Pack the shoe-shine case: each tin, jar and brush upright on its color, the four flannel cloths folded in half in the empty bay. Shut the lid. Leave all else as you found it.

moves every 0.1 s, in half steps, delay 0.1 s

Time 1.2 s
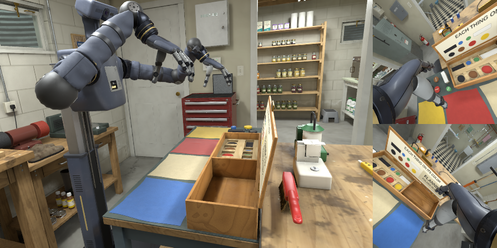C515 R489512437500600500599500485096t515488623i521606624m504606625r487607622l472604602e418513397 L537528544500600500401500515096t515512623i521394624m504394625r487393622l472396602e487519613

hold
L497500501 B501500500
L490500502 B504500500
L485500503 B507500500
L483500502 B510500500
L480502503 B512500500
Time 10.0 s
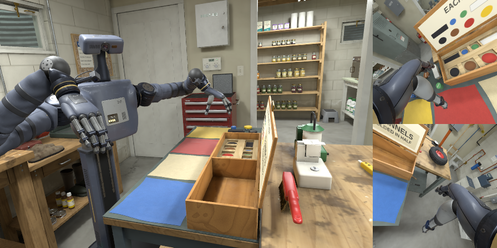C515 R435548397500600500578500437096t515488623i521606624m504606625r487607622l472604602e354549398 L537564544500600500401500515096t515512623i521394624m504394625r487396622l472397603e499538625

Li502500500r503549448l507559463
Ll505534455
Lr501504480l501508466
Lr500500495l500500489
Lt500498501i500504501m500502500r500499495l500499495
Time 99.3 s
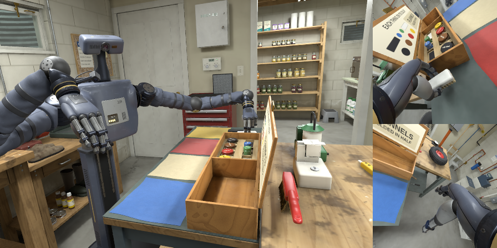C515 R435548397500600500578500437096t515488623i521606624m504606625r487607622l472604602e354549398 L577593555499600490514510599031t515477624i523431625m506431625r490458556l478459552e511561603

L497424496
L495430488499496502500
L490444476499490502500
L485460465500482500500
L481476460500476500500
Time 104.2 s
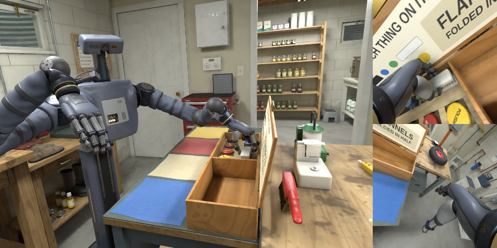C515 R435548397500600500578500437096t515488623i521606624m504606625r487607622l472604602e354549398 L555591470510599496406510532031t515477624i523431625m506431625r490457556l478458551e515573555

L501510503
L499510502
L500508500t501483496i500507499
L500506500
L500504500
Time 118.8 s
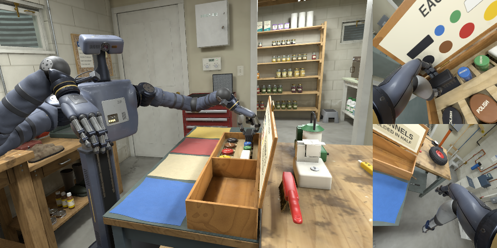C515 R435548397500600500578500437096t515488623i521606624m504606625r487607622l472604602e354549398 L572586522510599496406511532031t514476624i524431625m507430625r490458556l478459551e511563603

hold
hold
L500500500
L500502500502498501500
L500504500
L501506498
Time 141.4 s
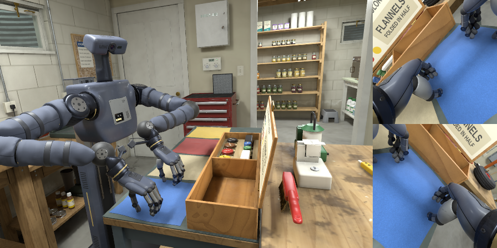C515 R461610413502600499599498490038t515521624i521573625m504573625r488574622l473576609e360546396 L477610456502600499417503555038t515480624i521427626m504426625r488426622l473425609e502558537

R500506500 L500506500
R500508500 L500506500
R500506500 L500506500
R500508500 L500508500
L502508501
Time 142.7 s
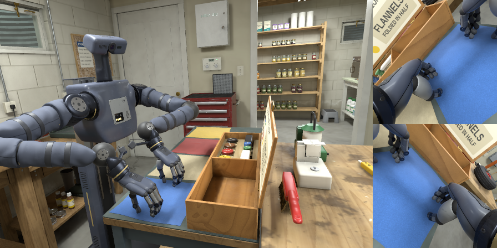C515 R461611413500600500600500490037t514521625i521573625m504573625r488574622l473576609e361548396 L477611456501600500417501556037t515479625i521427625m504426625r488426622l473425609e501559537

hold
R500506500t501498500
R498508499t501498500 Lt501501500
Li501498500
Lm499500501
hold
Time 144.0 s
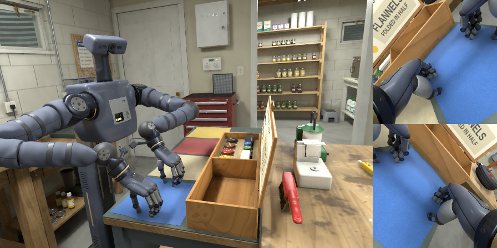C515 R462611413500600500600500490034t515520625i521572626m504568625r488567622l472569609e361548396 L477611456500600500417500556030t515475625i521433625m504428625r488433622l472431609e502559537

Ri500499499m500495500r500495500l500495500 Li500505500r500505500l500505500
Rm500495500r500495500l500495500 L502508501t500495500i500506500m500499501r500505500l500506500
Rm500495500r500494500l500495500 Lt500493499i500507499r500505500l500506500
Rm500495500r500494500l500495500 Lt500492499i500502499r500505500l500506500
Rt501509499i500498500m500498499r500502500l500502500 L499508502t500493499r500505500l500506500
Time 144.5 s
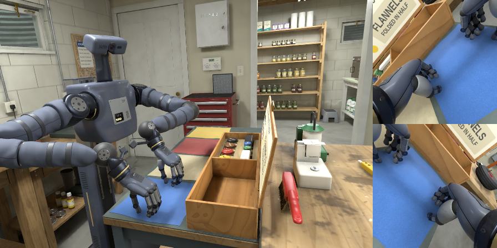C515 R462611413500600500600500490032t515520625i521571625m504562626r488559622l472561609e361548396 L477611456500600499417500556024t515469625i521434626m504427625r488441622l472439609e502559538

Rt502523495i500491499m500495498l500503500 Lt500495500r500505500l500506500
Rt503536488i499484496m500491496r500504500 Lt500496500r500505500l501506500
R500508500t504538486i499483495m500490496r500500499l501500500 Lt500496500r500505500l501506500
R501506498t503523490i499485495m500492497r500497500l500497500 Lt500495500i500501500r500505500l501505500
R498504499t501509497i500489497m500494499r500495500l500495500 Lt500494500r500505500
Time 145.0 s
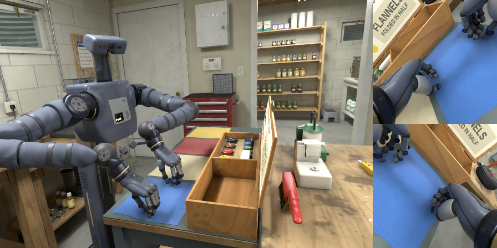C515 R462612413499600500600501491000t517552615i520559623m504553622r488560621l473563609e361549396 L477611456500600500417500556019t515464625i521435625m504426625r488449622l472449610e502559537

Ri500488497m501495500r500495500l500495500 Lt501492497i499503499m500502499r499494500l499496500
R501500498t498485509i501502502m500502504r500495500l500494500 L501500498500500500500t502479491i499511497m500508498r500487500l500486500
Rt498486509i500507502m500501504r500495500l500494500 Lt504468484i499517494m501511497
Rt498489507m499500503r500495500l500494500 Lt504471484i499516494m501510497
R499504502500500500500t499499502m500497501r500495500l500494500 Lt504479488
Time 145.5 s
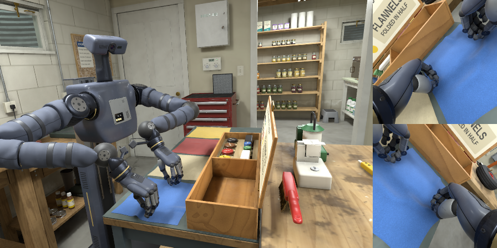C515 R462612413499600500600500490000t516542623i521561624m504550625r487553622l472554609e361548396 L477611456499600500417500556000t515447619i521440624m504435623r488439622l473438610e502559537

Rt499503501r500495500 Lt504482490m500502500
R498506499 Li500516494
R498506499t500505500m500498500 Lt501515506i501497501m499495503r500502500l500502499
Rt500508497i500495499m500497499r500503500l501504500 Lt501513505i501501501m500501502r500506500l500506499
Rt502521490i500488497m500493497l501503500
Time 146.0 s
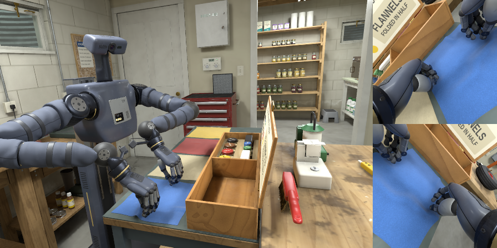C515 R462611413500600500600500490000t516543625i521566625m504548626r487547622l472549609e361548396 L476611456500600500417500556000t515449621i521439625m504435624r488439622l473438609e502559537

Rt504535482i499480494m501489494r500501500l500501500 Lt500503502i500503501m500504501r500506499l500504500
Rt503531483i499483494 Li500504500m500504500r500506499l500504500
Rt503526486i499484494 Lt500498500i500505500m500505500r500506500l500504500
R498502499t503522488i499485495m500498498r500501500l500501500 L500500500t500507501i500497500m500500499r500492500l500493500
R500498500t500497501i500501501m499517505r499512503l495514503 L502496501t500521500i500486500m500489500r500485500l501488501
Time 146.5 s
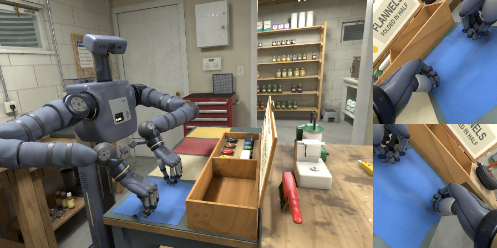C515 R461611413500600500600500490000t516555621i521562625m505541622r487549622l472551609e361548396 L476611456500600500417500556000t515456624i521444626m504441625r488448622l472445609e502559537

R500490500t498458507i500526503m498547507r498541504l496534501 L502488501t500528500i500482500m500480500r500474500l500476500
R498480499t497439504i500535501m498556505r499546501l500544495 L500478500t500531499i500478500m500477500r500473500l498475501
R498474499t499445501i500536498m500542500r501541496l503533493 L499474502t500529500i500473500m500476501r500471500l499476498
R497478501t500466495 L499480502501500498500t500528499i500474500m500474500r500476500l500480495
R500486500m501510497l502509496 L501488503m500480500r500484499l501484493
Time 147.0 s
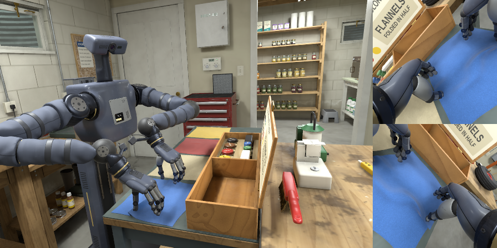C515 R461607413500600500600500490084t515500626i521599626m503597628r487599623l470596606e360546396 L477606456500600500417500556070t515496625i521411626m504411626r488410622l471411609e502557537

R500494500t500493498 Lr500490499
R500498500l501504498 Li500495499r500494500l500493497
L500500500l500497498
Lr500499500
hold
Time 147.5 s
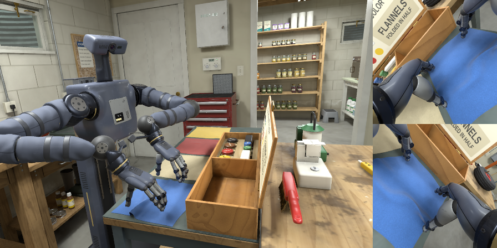C515 R461606413499600500600501490096t515489623i521602625m504604625r487604621l472603603e360546396 L477605456500600500417500556096t515510624i521397625m504396626r487395622l472398603e502556537

Ll500500501
Ll500500501
hold
hold
hold
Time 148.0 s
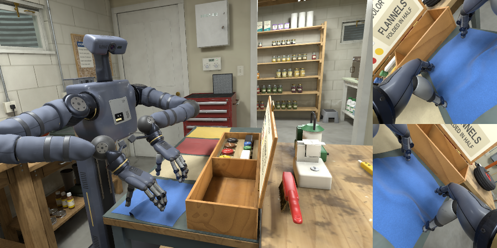C515 R461606413499600500600501490096t515489623i521602625m504604625r487604621l472603603e360546396 L477605456500600500417500556096t515510624i521396625m504396626r487395621l472397603e502556537

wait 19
R500504500501500498500 L501504498
R500510500 L503510499
R500516500 L504518497
R501518503 L505522498
R502516501499502497500 L505518498
R500512500 L503512499498498499500
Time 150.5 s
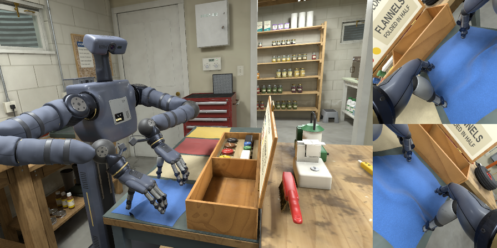C515 R461609413500600500600500490096t515489623i521602625m504604625r487604621l472603603e360547396 L478609456500600500417500556096t515510624i521396625m504396626r487395621l472397603e502558537

R500506500 L500506500
hold
hold
hold
R499504502 L500502500
R499508502 L500504500
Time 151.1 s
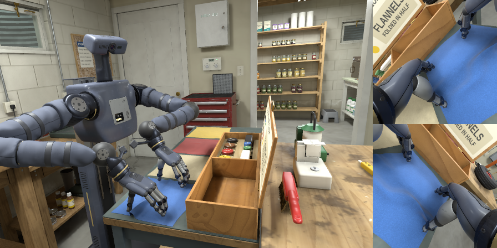C515 R461611413501600500599499490096t515489623i521602625m504604625r487604621l472603603e360547396 L478611456501600500416501555096t515510624i521396625m504396626r487395621l472397603e502559537

R500508500 L500504500
R500508500
R500510500 L500504500
Rm500501500
R498510499t501502501 L501504498
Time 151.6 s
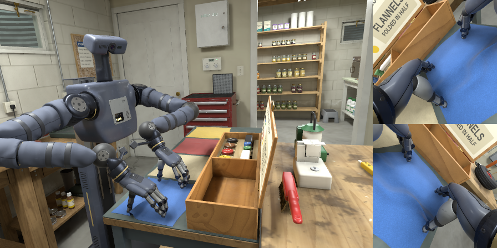C515 R462612413502600500599498490096t515488623i521602625m504603625r487604621l472603603e360548396 L478611456501600499416501555096t515510624i521396625m504396625r487395621l472397603e501559537

Rm500502500
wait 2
Rt500504501i500498500m500496500r500495500l500497502 Lt500493501i500505501m500504500r500505500l500501501
Rt500511501i500490500m500488500r500487500l501491504 Lt500486501i500513501m500512500r500512500l501507504
Rm500487500l501491504 L500506500i500513500r500512500
Rt500514501r500495500l501493503 Lt500494500i500505499m500512500r500505500l501508504
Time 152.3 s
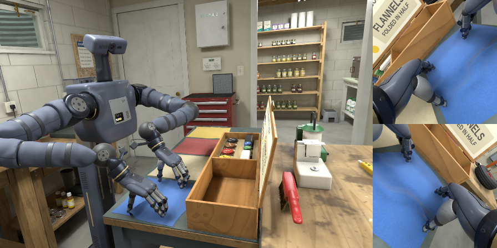C515 R462612413501600500599499490093t515491623i521599626m504598625r487596621l472597606e360548396 L478612456501600499416501555086t515504624i521405626m504400625r488403622l472401605e501560537

Rt500506501m500494501r500497500 L500508500t501495500i500502499m500505500r500504500l500503501
Rt500509501i500498500m500497500r500497500l500497501 Lt501491501i500503501r500505500l500505502
R500512500t501524502i500491501m500493501r500496500l500497501 Lt502477500i499511500m500506500l500504501
Rt502538499i500484500m500489500 Lt502468498i499515500m500510500r500504500
Rt502543498i500482500m500487500 Lt502472499i500512500m500508501
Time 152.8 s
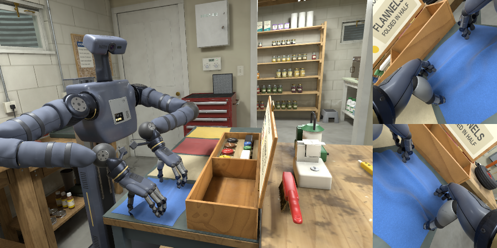C515 R461612413501600500599499490080t514497624i521588626m504595625r487589621l473591608e360547396 L477611456501600499417501555071t514496624i521414626m504406625r488411621l473411609e501560537

R504514497502500501500t503539496i500486499r500498500l500498501 L505508498500500500500t502479498i500508499m500508500r500506500l499503500
R507512495t503530495i500490498m500492499r500492500l500492501 Li500507499m500509499r500511500l499508499
Rt503520496i500491498m500490499r500485500l500486500 L508510498t500497499m500510499r500512500l499509499
Rt501505499i499492499m500489500r500483500l500484500 Lt500502500i500503500m500508500r500510500l499508498
R496508498t499495501i499496500r500487500l500489499 Lt499502501r500506500
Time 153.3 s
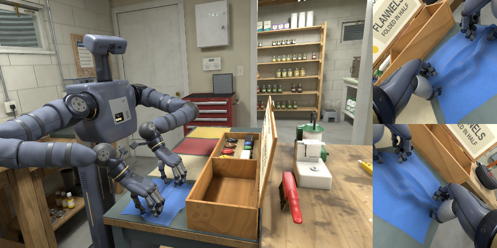C515 R462612413501600500599499490025t516534621i521571624m504578624r487578622l473579610e361548396 L478612455500600499417501555037t516475623i521427625m504419624r488424622l473423610e502560538

Rt499493502r500492500l500493500 Lt499502501r500504500l500502500
R496510498t499494502m500493500r500495500l500495500 Lt499503501l500501500
Rt500495502i500501501m500494500 Lr500502500l500502500
Rt499495501 Lm500503501
Ri500500501m500495500r500498500l500498500 L499508502t499504501
R494510499
R494508499t499490501i500504500m500499500r500505501l500504501 L499506502t499508501i500496501m500499500r500495501l500497501
